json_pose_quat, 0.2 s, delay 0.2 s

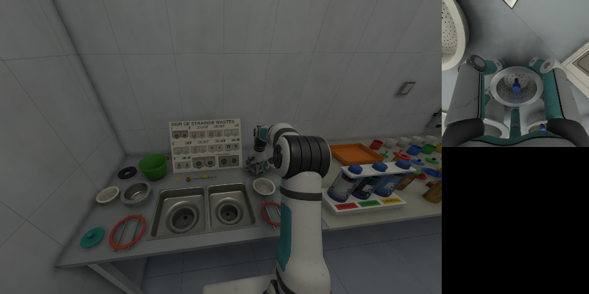R 647 -112 869, 0 0 -100, 97 -26 1, 68, tips 0 -41 146, 35 -11 147, 25 34 147, -26 35 147, -36 -11 147. Base. Camera 30 175 1482, 81 -10 -57, -13 -99 0
{"arm": {"position": [0.647, -0.112, 0.869], "rotation": [0.003, 0.793, 0.609, 0.001], "gripper": 0.068, "thumb": [0.000, -0.041, 0.146], "index": [0.035, -0.011, 0.147], "middle": [0.025, 0.034, 0.147], "ring": [-0.026, 0.035, 0.147], "little": [-0.036, -0.011, 0.147]}, "base": [0.000, 0.000, 0.000]}

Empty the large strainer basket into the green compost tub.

{"arm": {"gripper": 0.098, "thumb": [0.000, -0.057, 0.146], "index": [0.054, -0.018, 0.147], "middle": [0.034, 0.047, 0.147], "ring": [-0.034, 0.047, 0.147], "little": [-0.054, -0.017, 0.147]}}
